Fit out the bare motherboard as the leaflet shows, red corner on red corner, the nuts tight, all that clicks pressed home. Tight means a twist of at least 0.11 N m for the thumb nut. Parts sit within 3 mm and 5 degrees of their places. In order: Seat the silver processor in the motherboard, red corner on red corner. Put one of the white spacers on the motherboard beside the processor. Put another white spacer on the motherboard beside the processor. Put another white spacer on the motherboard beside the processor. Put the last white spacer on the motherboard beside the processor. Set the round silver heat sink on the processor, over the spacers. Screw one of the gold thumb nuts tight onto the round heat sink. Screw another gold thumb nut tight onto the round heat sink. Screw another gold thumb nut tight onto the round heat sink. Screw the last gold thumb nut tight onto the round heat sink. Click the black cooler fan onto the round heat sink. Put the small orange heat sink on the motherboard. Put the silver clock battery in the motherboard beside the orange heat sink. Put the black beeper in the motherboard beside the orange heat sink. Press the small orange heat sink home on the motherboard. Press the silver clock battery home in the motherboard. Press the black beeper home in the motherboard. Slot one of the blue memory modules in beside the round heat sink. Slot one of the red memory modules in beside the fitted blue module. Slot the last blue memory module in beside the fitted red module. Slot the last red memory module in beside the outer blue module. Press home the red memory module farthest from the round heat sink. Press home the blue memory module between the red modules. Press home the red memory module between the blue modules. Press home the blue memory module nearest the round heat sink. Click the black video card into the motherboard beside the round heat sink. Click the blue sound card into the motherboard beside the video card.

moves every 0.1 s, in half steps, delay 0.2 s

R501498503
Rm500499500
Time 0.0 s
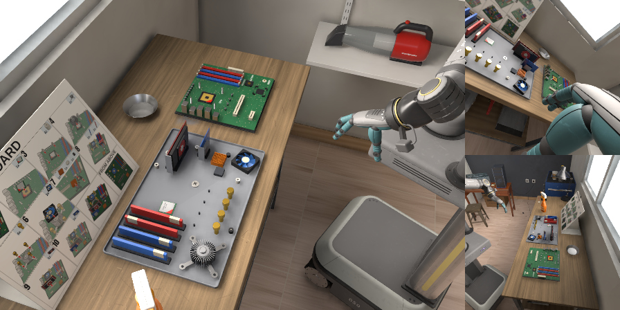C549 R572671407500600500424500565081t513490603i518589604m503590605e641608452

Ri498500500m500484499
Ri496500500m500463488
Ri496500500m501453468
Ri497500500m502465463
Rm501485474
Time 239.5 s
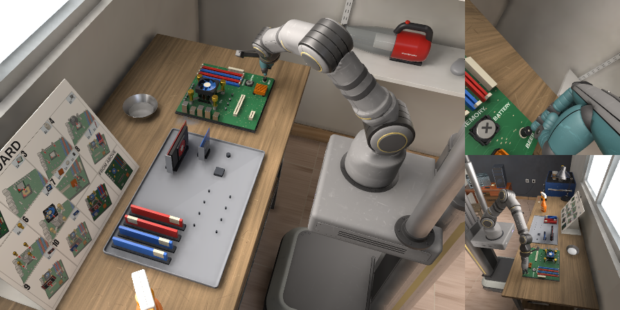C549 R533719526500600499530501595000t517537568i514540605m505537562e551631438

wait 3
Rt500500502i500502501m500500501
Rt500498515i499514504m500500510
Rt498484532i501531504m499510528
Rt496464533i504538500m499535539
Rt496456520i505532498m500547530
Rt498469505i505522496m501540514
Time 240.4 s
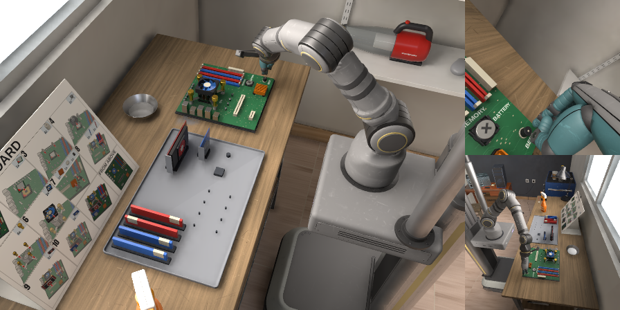C549 R533719526500600499530501595000t517535584i514554608m505537575e551631438

Rt499483498m501524502
hold
hold
R500496500
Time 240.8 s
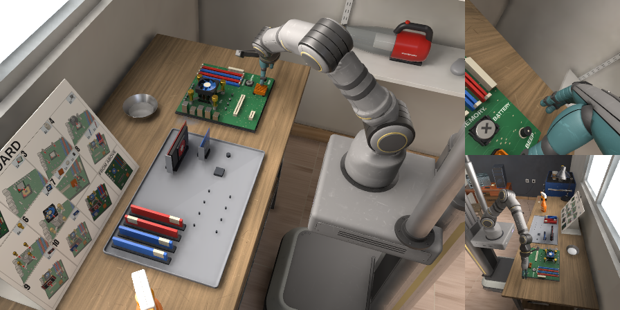C549 R533719526500600499530501595081t513492604i519587605m505586606e551631438

R500484500e500484500
R500466500e500466500
R500446500e501448498
R500432500e504438498
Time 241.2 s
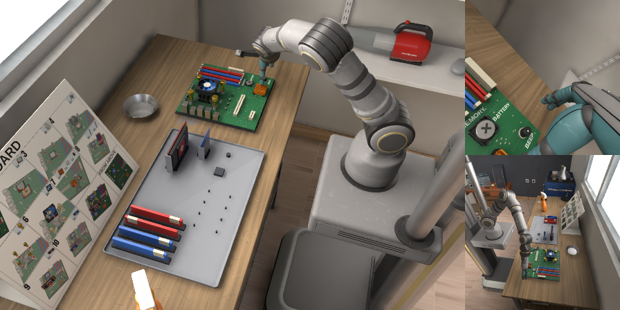C549 R533719526500600499530501595081t513489603i520589604m505590605e551630438

R499432502e503436499
R499432502e503436499
R499438502e500438500
R500438500e500438500
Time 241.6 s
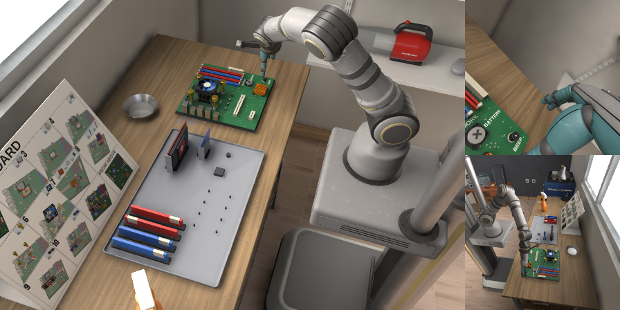C549 R533711526500600499530501595081t513489603i520589604m505590605e552622438

R500440500e500440500
R500450500e496444502
R500466500e493460503
Re495476501
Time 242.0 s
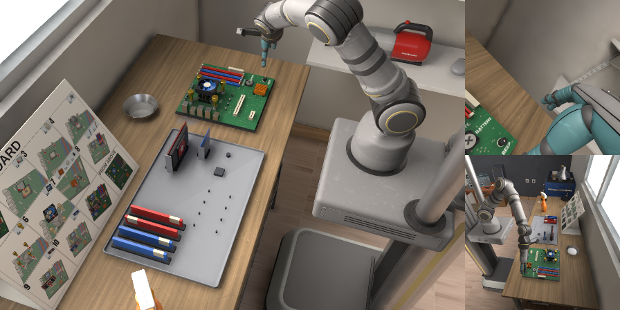C549 R533700526500600499530501595081t513489603i520589604m505590605e552613438

hold
hold
hold
hold
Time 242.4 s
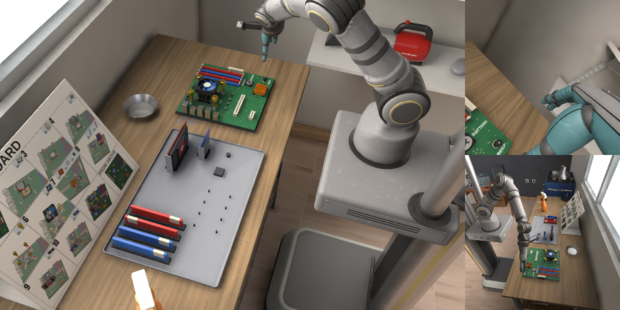C549 R533696526500600499530501595081t513489603i520589604m505590605e551608438

B500503500
B501511500
B502521500
B504530500
B504539500
